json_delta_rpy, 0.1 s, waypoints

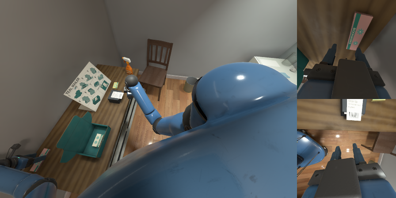R 543 -176 180, 30 4 -95, 82 -51 24, 40. L 529 539 64, 22 -22 -95, 69 72 0, 61. Base. Camera 88 -39 821, 45 -31 -84, -57 -82 0

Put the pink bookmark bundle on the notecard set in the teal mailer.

{"right": {"position": {"x": 0.1, "y": 0.2, "z": 0.4}, "rotation": {"roll": 0.1, "pitch": 0.1, "yaw": -0.6}}, "left": {"position": {"x": 5.3, "y": 26.8, "z": -9.4}, "rotation": {"roll": 0.3, "pitch": 0.1, "yaw": -0.2}}, "base": {"forward": 0.1, "left": -0.1, "turn_left": 0.0}}
